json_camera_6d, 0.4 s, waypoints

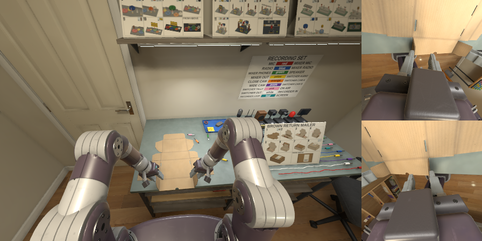R 86 326 719, -38 73 57, 92 25 30, 40. L -132 335 706, 39 69 61, 92 -35 -19, 40. Base. Head -5 40. Camera 791, 0 -77 -64
{"right": {"position": [0.086, 0.326, 0.719], "rotation": [-0.072, -0.640, 0.765, 0.921, 0.252, 0.297], "gripper": 0.040}, "left": {"position": [-0.132, 0.335, 0.706], "rotation": [-0.079, -0.635, 0.768, 0.919, -0.346, -0.191], "gripper": 0.040}, "base": [0.000, 0.000, 0.000], "head": [-0.085, 0.692]}

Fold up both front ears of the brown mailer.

{"right": {"position": [0.044, 0.340, 0.726], "rotation": [-0.072, -0.634, 0.770, 0.883, 0.318, 0.345], "gripper": 0.041}, "left": {"position": [-0.089, 0.345, 0.718], "rotation": [-0.077, -0.625, 0.777, 0.879, -0.410, -0.243], "gripper": 0.040}, "base": [0.000, 0.000, 0.000], "head": [-0.085, 0.692]}
